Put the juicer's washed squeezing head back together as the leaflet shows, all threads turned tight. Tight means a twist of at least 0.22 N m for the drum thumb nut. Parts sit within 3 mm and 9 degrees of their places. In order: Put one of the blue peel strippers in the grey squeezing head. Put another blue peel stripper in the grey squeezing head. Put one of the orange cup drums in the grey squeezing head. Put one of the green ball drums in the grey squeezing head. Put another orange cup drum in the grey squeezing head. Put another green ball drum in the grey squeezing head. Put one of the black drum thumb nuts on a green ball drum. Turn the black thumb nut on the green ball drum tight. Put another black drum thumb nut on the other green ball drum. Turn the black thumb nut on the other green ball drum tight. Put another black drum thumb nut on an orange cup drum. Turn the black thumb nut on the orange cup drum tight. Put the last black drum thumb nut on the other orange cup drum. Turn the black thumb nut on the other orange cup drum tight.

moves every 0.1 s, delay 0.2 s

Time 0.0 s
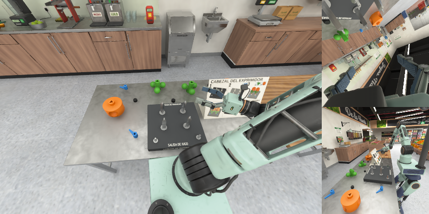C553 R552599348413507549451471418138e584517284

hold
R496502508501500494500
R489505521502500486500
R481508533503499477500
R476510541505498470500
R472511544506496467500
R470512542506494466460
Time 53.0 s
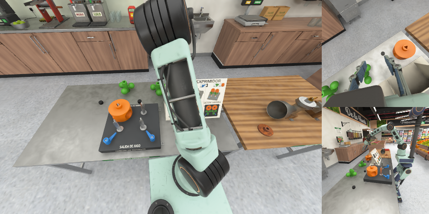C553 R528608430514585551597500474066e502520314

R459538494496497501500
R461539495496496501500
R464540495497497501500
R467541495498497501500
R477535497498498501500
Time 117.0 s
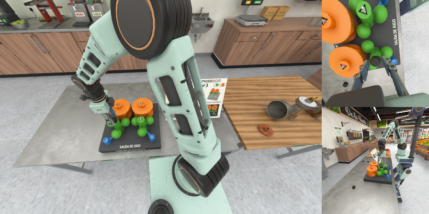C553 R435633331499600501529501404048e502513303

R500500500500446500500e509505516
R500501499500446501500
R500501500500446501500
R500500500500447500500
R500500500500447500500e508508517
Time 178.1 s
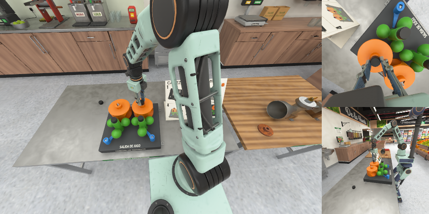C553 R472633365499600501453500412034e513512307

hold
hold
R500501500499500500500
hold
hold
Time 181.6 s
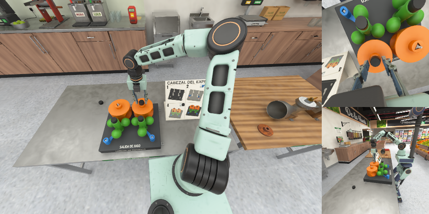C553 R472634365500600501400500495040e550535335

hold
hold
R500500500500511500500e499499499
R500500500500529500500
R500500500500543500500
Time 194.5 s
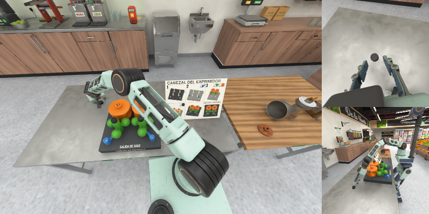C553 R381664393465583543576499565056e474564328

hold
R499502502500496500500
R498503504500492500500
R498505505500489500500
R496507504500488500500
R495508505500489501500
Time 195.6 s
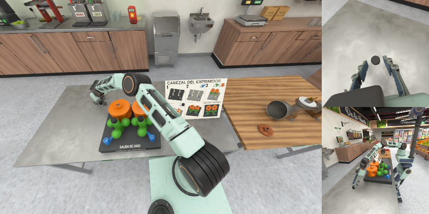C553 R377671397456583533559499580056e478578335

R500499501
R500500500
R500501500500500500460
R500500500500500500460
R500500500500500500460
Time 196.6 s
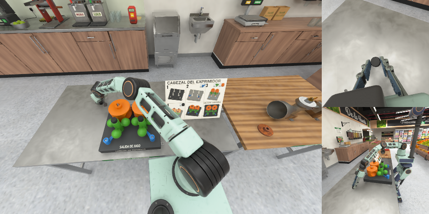C553 R376673397456583534559499580034e478580335

hold
hold
R500486500
R500470500
R501455499500499500500
R503452497499497500500
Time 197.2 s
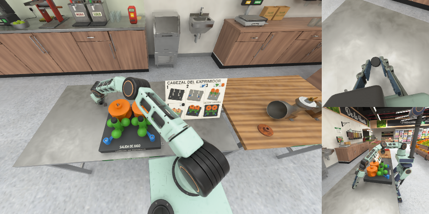C553 R377669397455583534560499580034e479575335

R506448496499496500500
R510449495499496499500
R513450492500496499500e523466501
R516453488500496500500
R523456485499496500500
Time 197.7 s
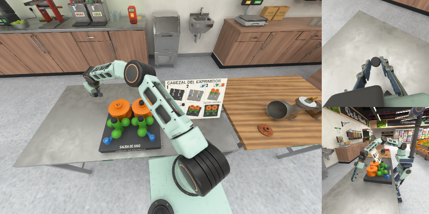C553 R380642395454583531555499584034e488557335

R529460482499495500500
R534467479499495500500
R538473477499495499500
R540480475499495499500
R542487474499495500500
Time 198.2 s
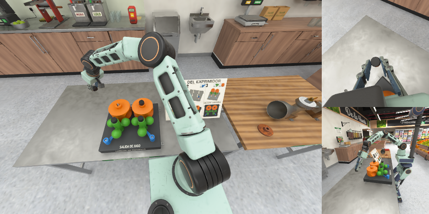C553 R395621386451583527548499588034e507535332

R544493473500495500500e543475487
R545497472500496500500
R545503473499496499500
R544508473499496499500
R540515476499496500500
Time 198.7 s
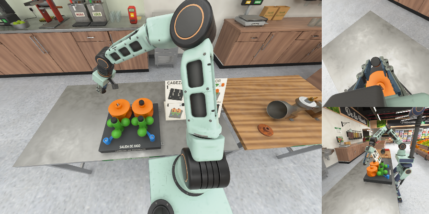C553 R418616372449583524541499591034e529520323

R534521479499497500500
R521524487
R508522495
R501514498
hold
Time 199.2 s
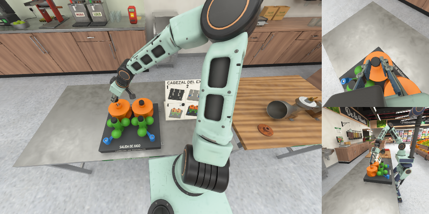C553 R435625361448583521536499593034e536517319

hold
hold
hold
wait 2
R500503500500499500500
R500506500
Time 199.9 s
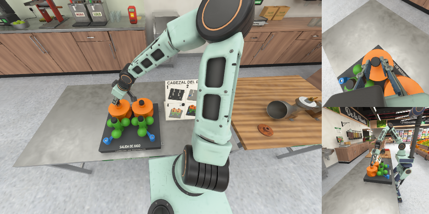C553 R435628361449583521537499593034e536517319

R500507501
R500507500
hold
hold
R500500500
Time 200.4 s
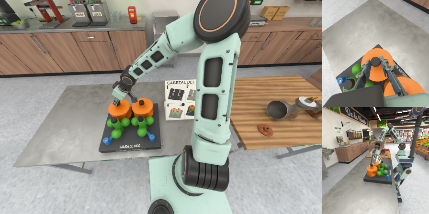C553 R435631361448583520536500593034e535518320

hold
R500501500
R500503500
R500505500
hold
hold
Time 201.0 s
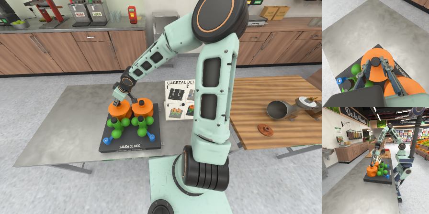C553 R435632361449583520536499593034e534518320

R500500501500500500518
hold
hold
hold
R500500499501498499500
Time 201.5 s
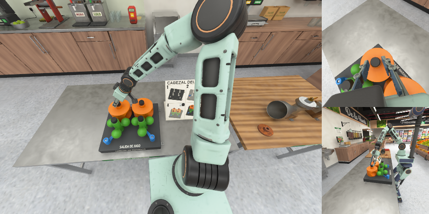C553 R435632361448583520536499593052e534518321

R499500500505489494500
R499501501510478488500
R499501501512471485500
R499501501512469485500
R498501501512468485500e500519519
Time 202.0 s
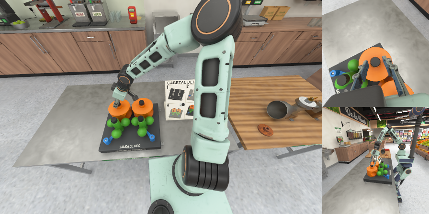C553 R435632361456588517507484599052e535522325

R498501500511467486500
R498501501509466486500
R499500501508465486500
R498501500507465487500
R499501500505465487500
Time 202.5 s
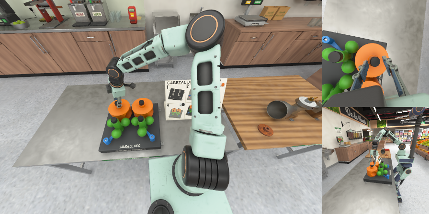C553 R434633362472595511442474577052e532533335

R498501500504464487500
R498501500503464488500
R499501500502464489500e483519511
R499501501501464490500
R499501501499468491500
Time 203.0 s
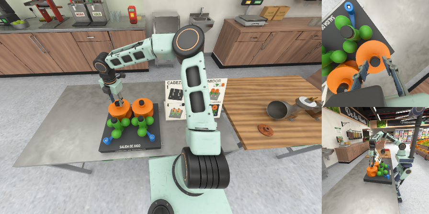C553 R433633362490599504403489521052e524542341

R499501500499474493460
R499500500500485496460
R500500500500495499460
R500500500500500500460
R500500500500500500465
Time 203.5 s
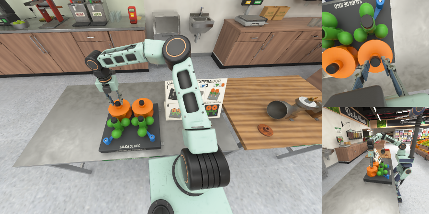C553 R433633362500600501401500483035e517547343

R500500500500500500500
hold
hold
R500501500
R500501500500503500500
R500501500500518500500
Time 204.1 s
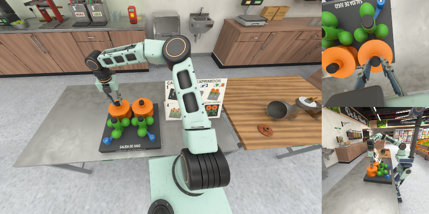C553 R433633362500600501401500483034e517547343

R500501500500535500500e497494496
R500501500500547500500
R499501500499553500500
R499501500499554500500
R499502500499555500500e494489491
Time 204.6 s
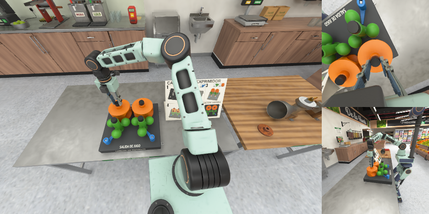C553 R433633362500600501407499538034e515543340

R499501500499555500500
R499501500499555500500
R499501500499554500500e492491492
R499501500499555500500
R499501500499555500500
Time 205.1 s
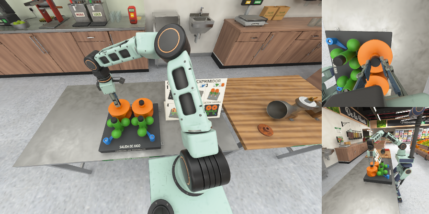C553 R433633362500600501484499599034e511536335

R499501500499555500500e492493491
R499501501499555501500
R499501501499555501500
R499501501499555501500
R499501501499556501500
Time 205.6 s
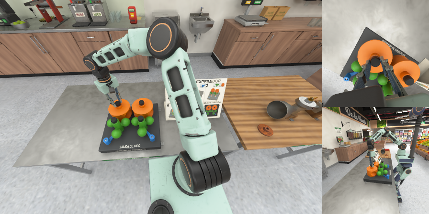C553 R433633362501600500576499564034e506531329

R499501501499555501500e494494491
R499501501500555501500
R500501501500555501500
R500501501500555500500
R500501501500555500500e493495490
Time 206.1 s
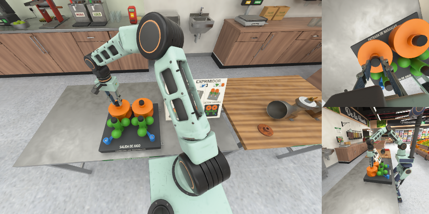C553 R433633362500600499594499467034e502527322

R500501501500555500500
R500501501500555500500
R500501500500554500500
R500501500500545500500
R500501500500535500500
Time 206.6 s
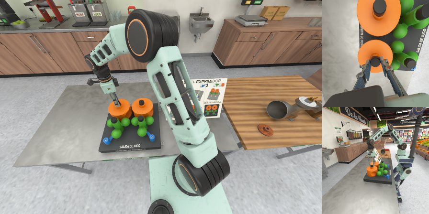C553 R433633362499600500520500402034e497524316

R500501500500520500500
hold
hold
R500501500500500500514
hold
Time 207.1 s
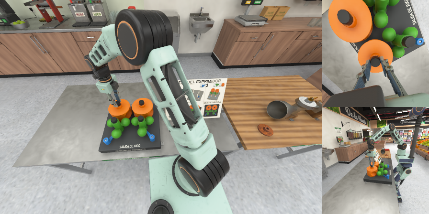C553 R433633362499600500478500403034e495524314

hold
hold
R500500500500497500500
R500500500500481500500e506502507
R500499500500463500500
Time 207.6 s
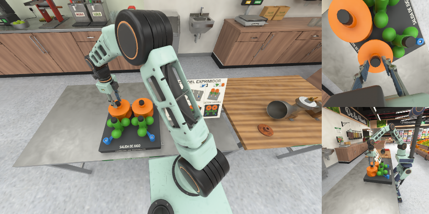C553 R433633362499600500478500402048e495524314

R500499501500452500500
R499499500500447500500
R500500500500445500500
R500500500500444500500e511506514
R500500500500444500500
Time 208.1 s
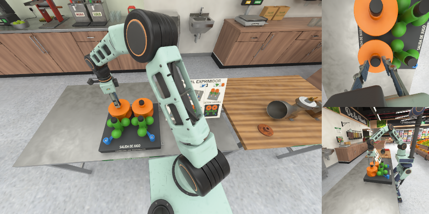C553 R433633362500600500553500415048e500526319

R500500501500443501500
R500500500500443501500
R500500500501444500500
R500500500501444500500e509509513
R500501500500444500500
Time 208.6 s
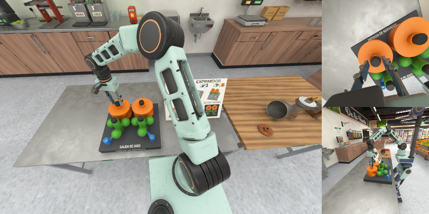C553 R433633362500600499600500505048e505529325

R500501501500445500500
R500500499500444500500
R500500499501444500500e509510512
R500500500501444500500
R500500500500444500500
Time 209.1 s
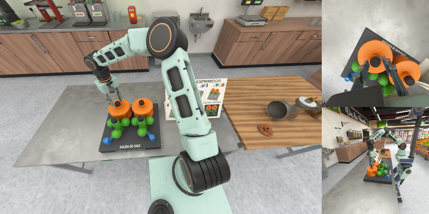C553 R433633362501600500545500589048e510534332

R500500500500444500500
R500501500500443500500e508514512
R500501500501444500500
R500500500501444500500
R500500500500445500500e507514510
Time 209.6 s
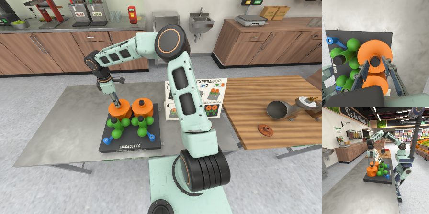C553 R433633362500600501444500583048e514540338

R500500500500443500500
R500501501501445500500e506514510
R500500500501454500500
R500500500500463500460
R500500500500479500460
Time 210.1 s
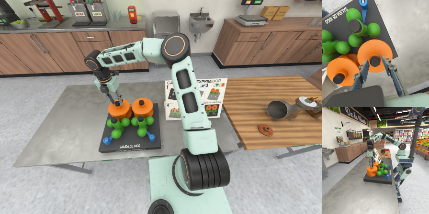C553 R433633362499600501400500496048e517547343

R500500499500493500460
R500500499500500500460
R500500500500501500490
R500500500500500500490
R500500500500503500490
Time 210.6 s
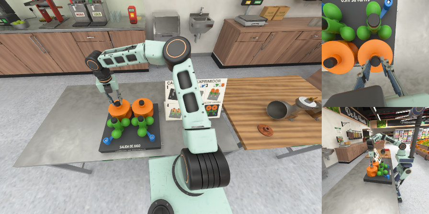C553 R433633362499600501405500470035e518548343

R500500500500519500500e499498498
R500500499500537500500
R500500499500548500500
R499500500499553500500e494488492
R499500500499556500500
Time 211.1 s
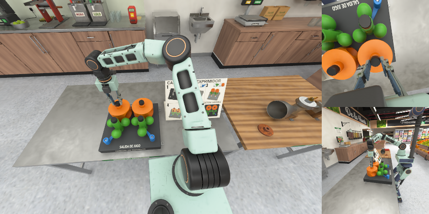C553 R433633362500600501400499507035e517545341

R499500500499557500500
R499500500500556500500e493489491
R499500500499556500500
R498500500499556500500
R498500500499556500500
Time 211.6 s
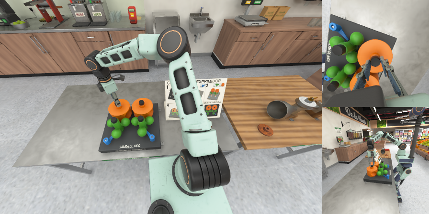C553 R433633362500600501456499590035e513538336

R498500500499556500500e491491491
R498500501499556500500
R498500501499556500500
R498500501499556501500
R499500501499557501500e493493491
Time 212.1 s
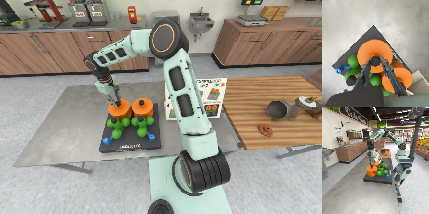C553 R433633362501600501556499583035e508533330

R499500501499557501500
R499500501500556501500
R499500501500556501500
R499500501500557501500e494493490
R500500501500556501500
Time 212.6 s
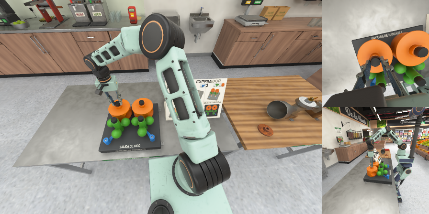C553 R433633362501600499600499491035e503528324

R500500501500557501500
R500500501500557500500
R500500501500556500500
R500500501500555500500e492495489
R500500501500547499500
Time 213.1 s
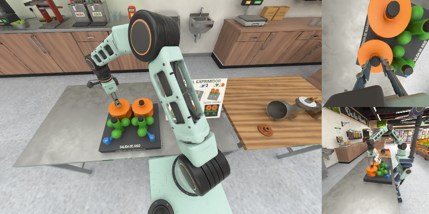C553 R433633362499600499542500409035e498525318

R500500500500536499500
R500500500500520500500
R500500500500507500500
hold
hold
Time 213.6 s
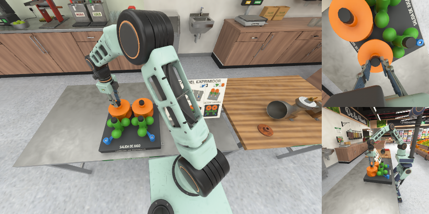C553 R433633362499600500478500402035e495524314

R500500500500500500513
hold
hold
hold
R500500500500497500500
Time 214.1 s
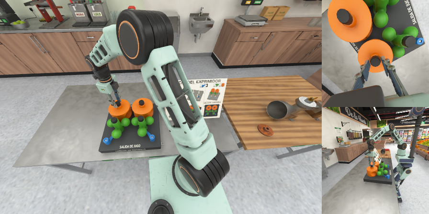C553 R433633362499600500477500403048e495524314

R500500500500481500500
R501501500500463500500
R501501500500452500500e510505512
R500500500500447500500
R500499500501445500500
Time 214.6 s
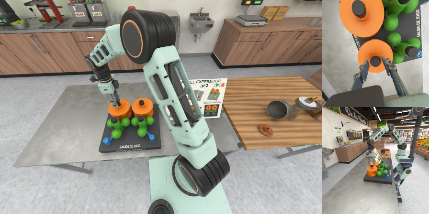C553 R433634362499600500525500403048e498525317

R500500500501444500500
R500501500500444500500e510507514
R500500500500443500500
R500500501500443500500
R500500500500444500500e510509513
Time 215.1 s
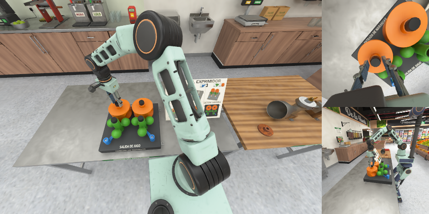C553 R433634362500600499596500473048e503528323

R499500500501445500500
R500500500501443500500
R500500499500443500500
R500501500500444500500e510511514
R500500501500444500500
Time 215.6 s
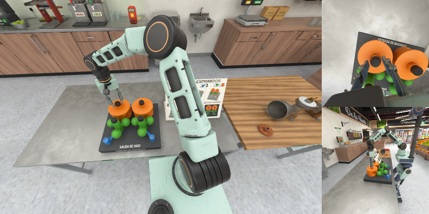C553 R433633362501600500571499571048e508532330

R500500500500444500500
R500500500500444500500
R500500500501443500500e509512511
R500501500501443500500
R500500500500444500500
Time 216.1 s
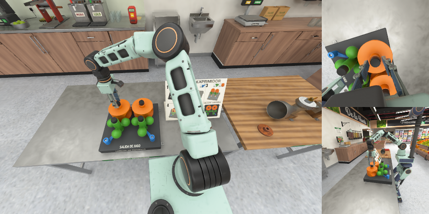C553 R433634362501600501473499596048e512538336

R500500500500444500500e508514511
R500500500500444500500
R501501500501444500500
R500500499501446500500e506513509
R500500499500453500500
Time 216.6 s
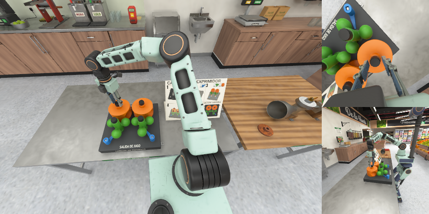C553 R433634362500600501403499524048e516545341

R500500501500464500460
R500500500500480500460
R500500499500494500460
R500501500500499500462
hold
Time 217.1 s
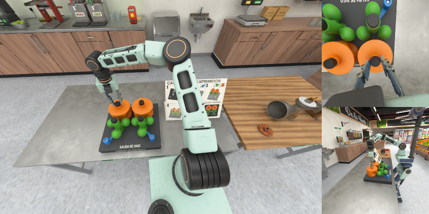C553 R433634362499600501405500470035e518549344

hold
R499501500500504500500
R499501500500519500500
R499501500500536500500e497493495
R499501500500548500500
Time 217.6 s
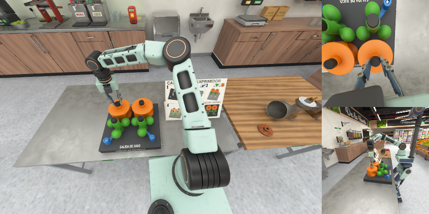C553 R433634362499600501402500481034e517548343

R499501500499554500500
R499501500499556500500e494488492
R499501500499556500500
R499501500500556500500
R499501500499557500500e492489490
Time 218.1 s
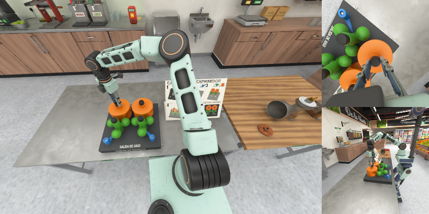C553 R433634362500600501430499571034e514541339

R499501500499556500500
R499501501499557500500
R499501501499557500500e491491491
R499501501499556500500
R499501501499556500500
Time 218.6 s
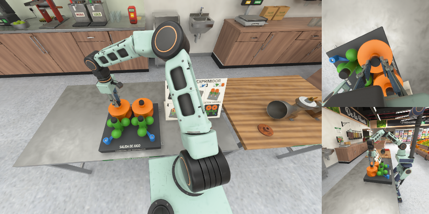C553 R433633362500600501528499596034e510535333

R499501501499557500500e491493490
R499501501499557500500
R499501501499557501500
R499501501499557501500
R499501501499556501500e493493491
